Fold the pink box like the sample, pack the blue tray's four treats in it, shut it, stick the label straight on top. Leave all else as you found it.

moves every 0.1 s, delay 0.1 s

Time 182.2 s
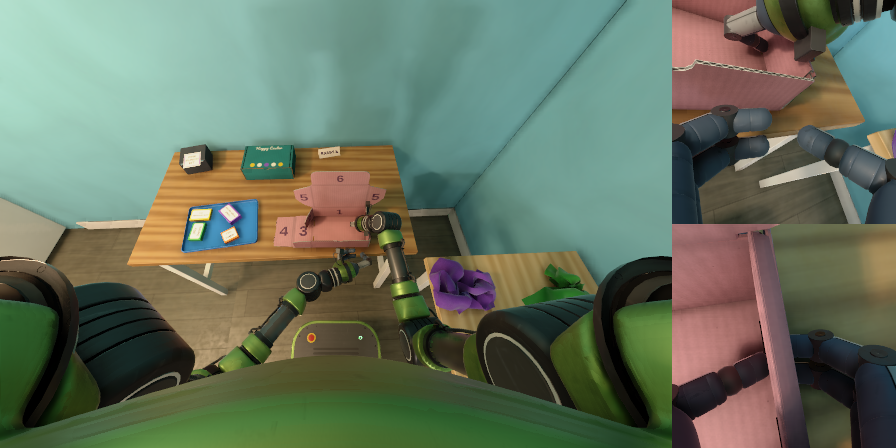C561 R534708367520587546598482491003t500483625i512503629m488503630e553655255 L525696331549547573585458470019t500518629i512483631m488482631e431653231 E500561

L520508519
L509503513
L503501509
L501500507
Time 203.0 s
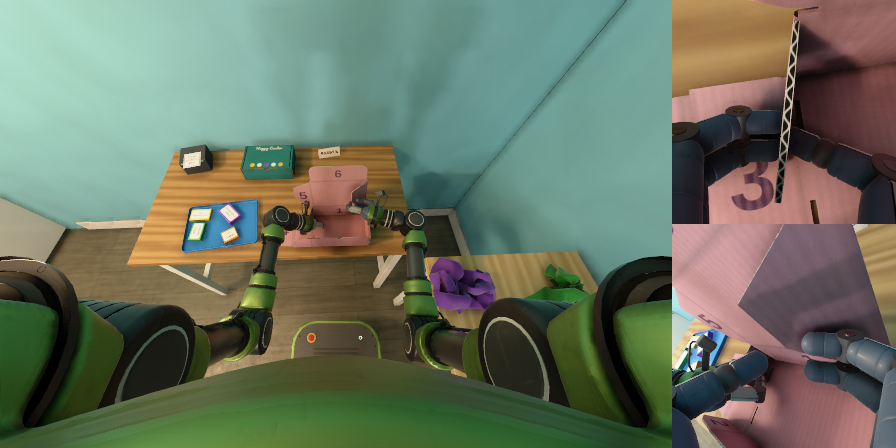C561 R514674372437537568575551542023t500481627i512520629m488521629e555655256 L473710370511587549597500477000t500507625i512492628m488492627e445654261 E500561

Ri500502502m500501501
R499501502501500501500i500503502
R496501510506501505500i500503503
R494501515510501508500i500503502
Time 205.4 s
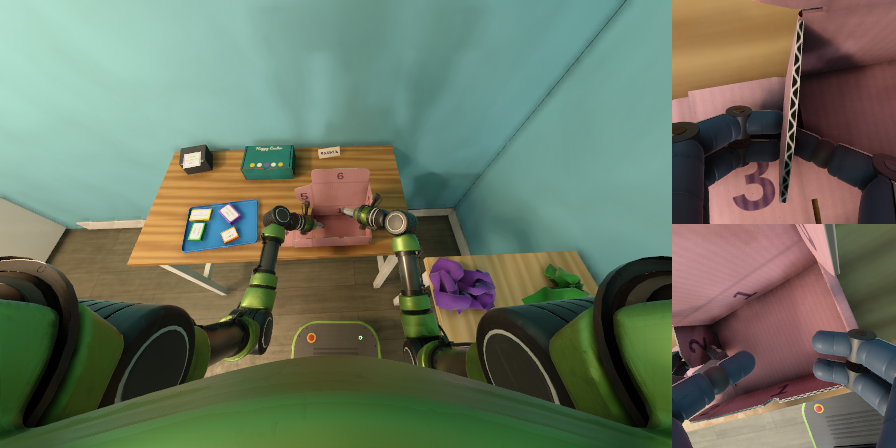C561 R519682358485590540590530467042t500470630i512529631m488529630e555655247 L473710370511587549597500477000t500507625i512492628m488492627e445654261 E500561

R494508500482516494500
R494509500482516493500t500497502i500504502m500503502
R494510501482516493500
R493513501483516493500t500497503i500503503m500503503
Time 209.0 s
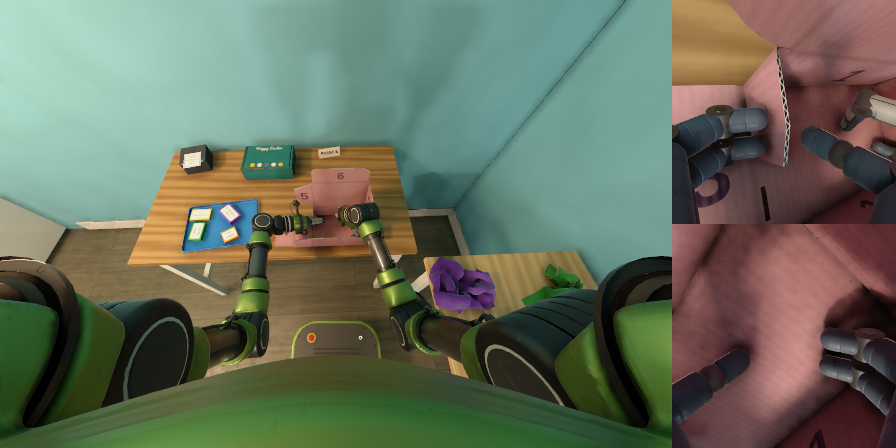C561 R513710361506600505572499431051t500466632i512534634m488534634e549653265 L480699369553567553584451478025t500521629i512480631m488479631e443654259 E500561

L525492505501500487500
L531496511501500492500
Rt500488504 L531498516
L523500514
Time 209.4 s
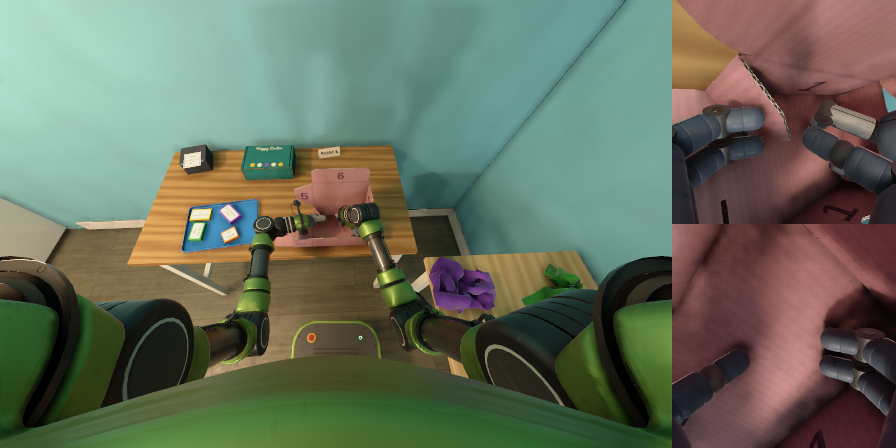C561 R513710361506600505572499431051t500466632i512534634m488534634e549653265 L487696370561558554577440477026t500522629i512478631m488479631e444654260 E500561

Rm500502501 Li500501500
Rt500487504
Li500501500
hold
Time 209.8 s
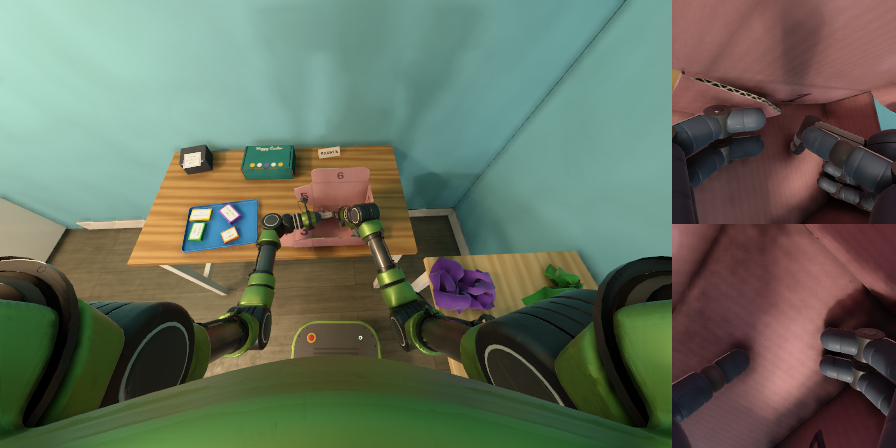C561 R513710361505600505572499431051t500466632i512534634m488534634e549653265 L492696373562557554576439477026t500522629i512479630m488479631e444654264 E500561

hold
Rt500486504
hold
Rm500503501
Rt500485504 L499500500
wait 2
L500501501
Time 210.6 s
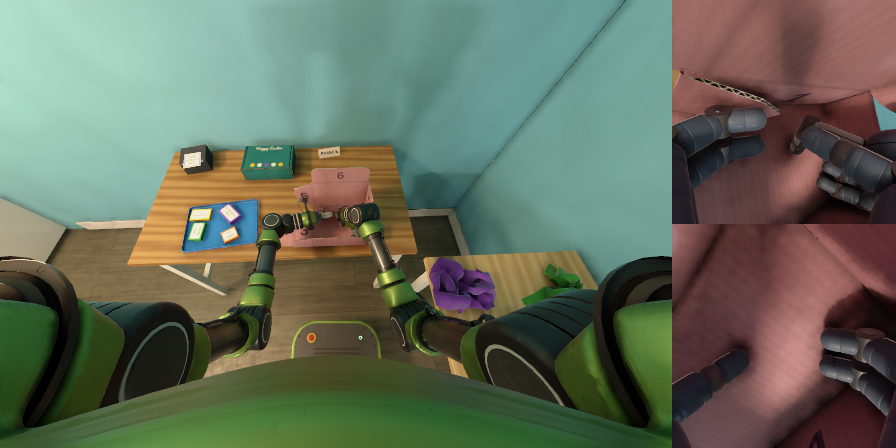C561 R513710361505600505572500431051t500466632i512534634m488534634e549653265 L492696373562557554576439477026t500522629i512479630m488479631e444654264 E500561

Rt500485504
Rm500504502
Rt500484504 L497501499
L484500492
L469498483498500500500i500499501
L462489478492499500500
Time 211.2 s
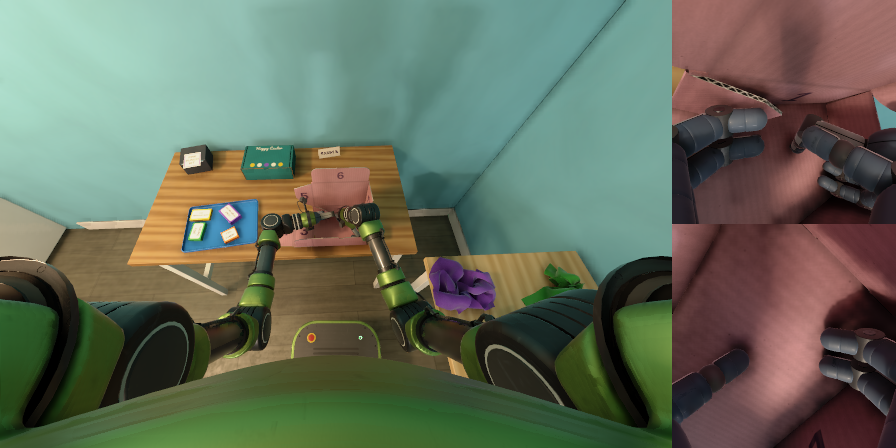C561 R513710361505600505572500431051t500465632i512534634m488533634e549653264 L490696372562557554576439477025t500522629i512480630m488479631e443654261 E500561

Rm500505502 L462478477485497500500
Rt500483504 L468472475479496501500
L473471472476495502500
L479477461475495503500
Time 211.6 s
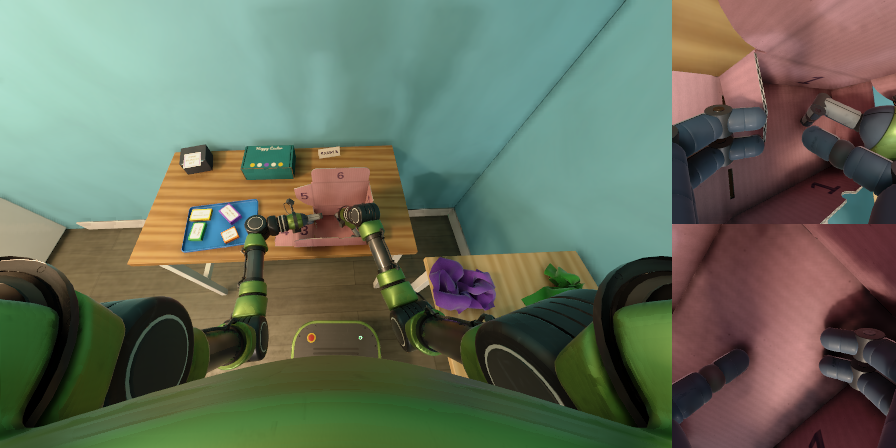C561 R513710361505600505572500431051t500465633i512534634m488534634e549653265 L478690364560565546577437489026t500522629i512479631m488479631e443655255 E500561

Rm500506502 L482485450476495503500i500500499
Rm500506501 L485495443477495500500
L486504443478494497500
Rt500482504 L488515452483493490500
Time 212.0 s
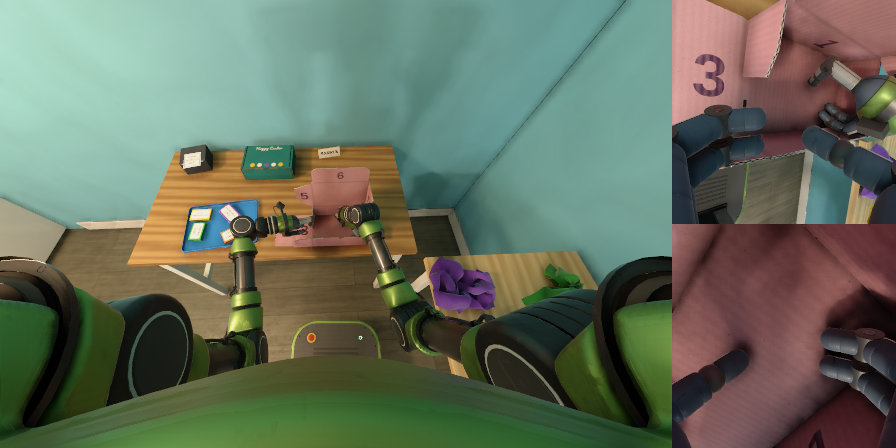C561 R513710361505600505572500431052t500465633i512534634m488534634e549653265 L472685348556577531578438510026t500522629i512479630m488479631e445655243 E500561

L490524465489492485500
L496528485494493485500
L502528504496496489500
L501520521498500494500
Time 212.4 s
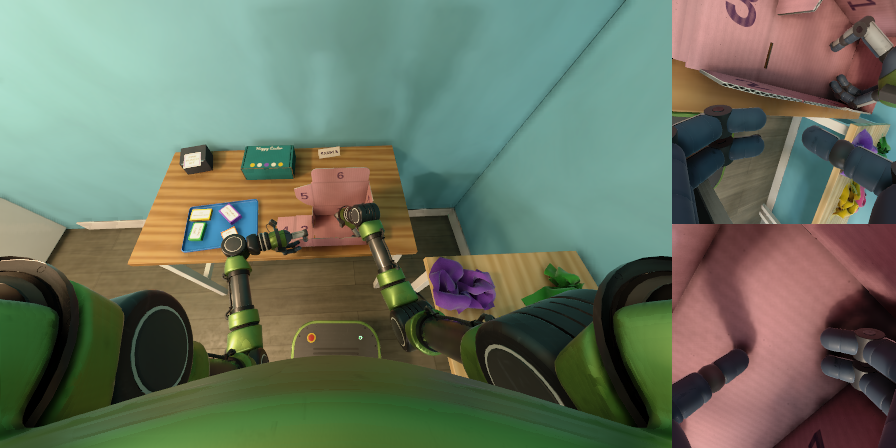C561 R513710362505600505572500431053t500465633i512534634m488535634e549653265 L470691337563573526569431523026t500522629i512479630m488479631e447655237 E500561

L498512533499503497500
L500506539500505499500
L506503541500507500500
L516501539500508500500i500500501
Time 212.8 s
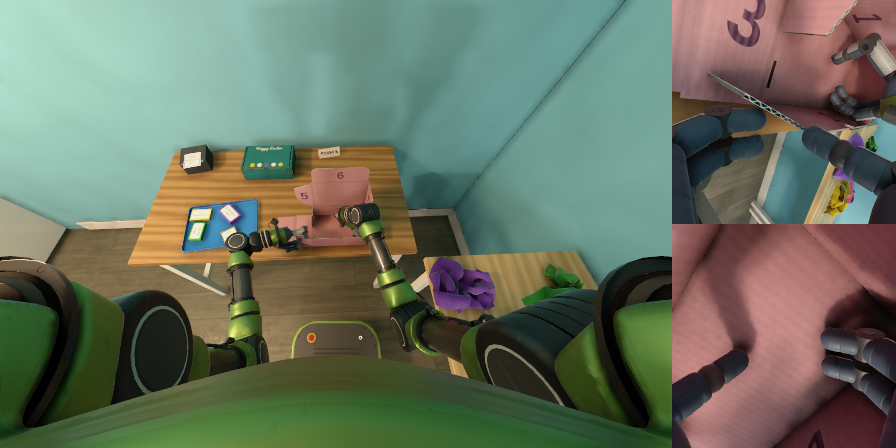C561 R513710361505600505572500431053t500465633i512534634m488535634e549653265 L470696346568569523566428523026t500522629i512479630m488479631e443655250 E500561

Rm500503502 L524501535500509500500
L532501526500510500500
L537501518500512500500
L539500506500514500500
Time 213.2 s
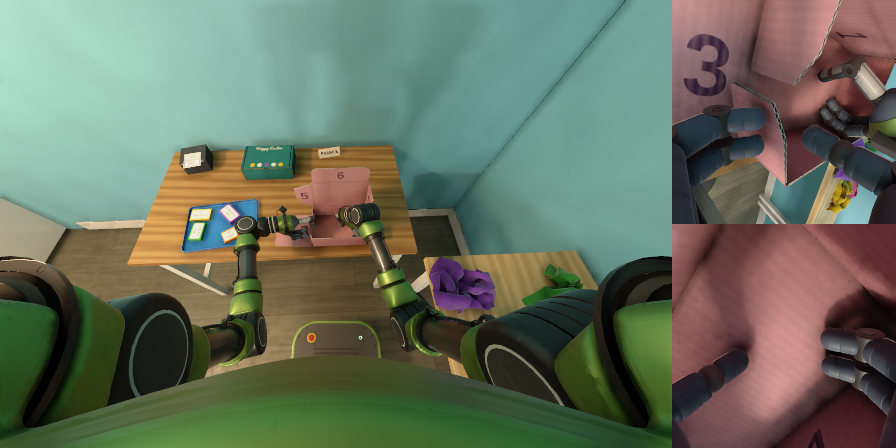C561 R513710361505600505572500431053t500465633i512534634m488535634e549653264 L478696356570569516568428516026t500522629i512479631m488478631e442654263 E500561

Rt500482503 L539500497500516500500m500501500
L537500486500516500500
Rm500502501 L533500481500514500500m500502500
L523500483500510500500
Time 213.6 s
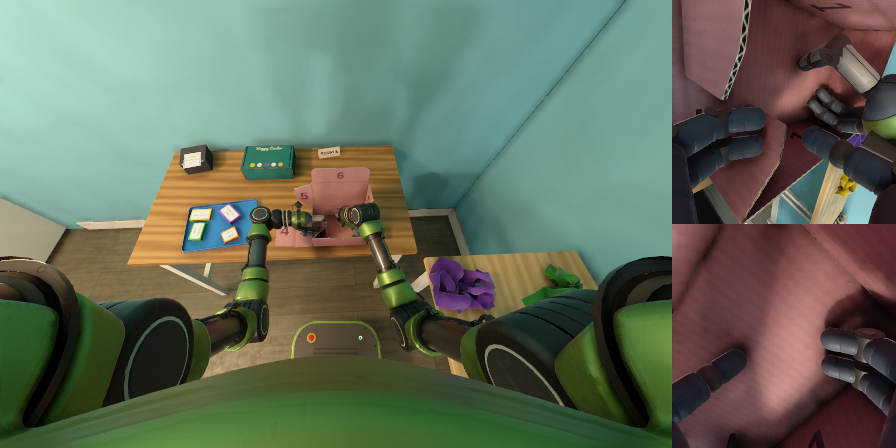C561 R513710361505600505572499431055t500463633i512534634m488535634e549653264 L490696354572570504569428504026t500522629i512479631m488478631e443653267 E500561

Rt500485504
hold
Lm500501500
Rt500486504
